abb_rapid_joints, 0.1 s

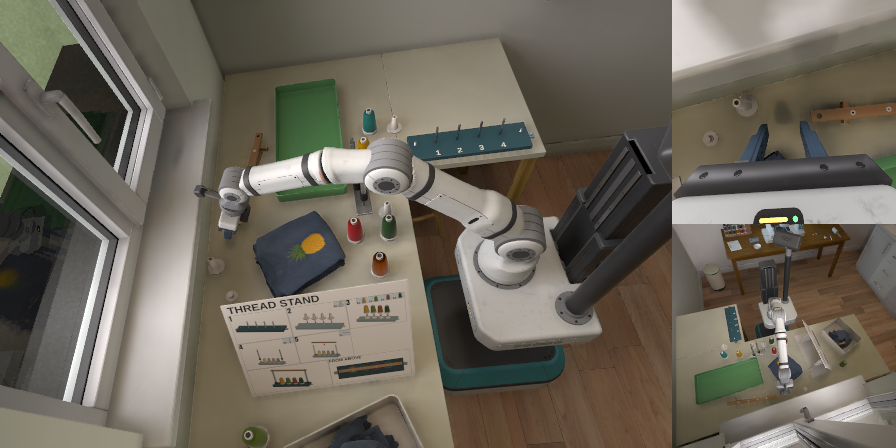R joints 11 47 63 0 49 -1, 809 -145 897, 37 -7 -93, -18 -98 0, 44. Torso joints 374. Base. Camera 439 497 1907, 6 -52 -85, -99 7 -11
MoveAbsJ [11.0,46.8,62.5,0.3,48.7,-0.7], vmax, fine, tool0;
g_MoveTo 44.3;
Set_torso [374.0];
Set_base [0.0,0.0,0.0];

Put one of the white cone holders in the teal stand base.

MoveAbsJ [9.6,48.3,59.2,2.5,49.6,-5.8], vmax, fine, tool0;
